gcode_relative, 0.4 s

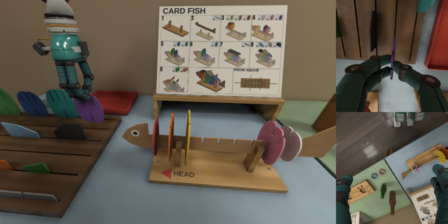R 316 -196 485, 0 0 -100, 0 100 0, 126, tips 0 -75 146, 12 74 147, -12 74 147. L 359 431 123, -5 -3 -100, 89 46 -5, 0, tips 0 8 145, 12 -7 146, -12 -7 147. Base. Head 32 32. Camera 184 47 284, 72 44 -53, 52 -85 0

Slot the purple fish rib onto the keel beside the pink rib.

T2 G91 G1 X8.0 Y-30.2 Z79.2 A0.1 B0.4 C-7.1 S0.0
T2 M100 (thumb) 0.0 -1.4 0.0
T2 M100 (middle) 0.0 1.6 -0.5
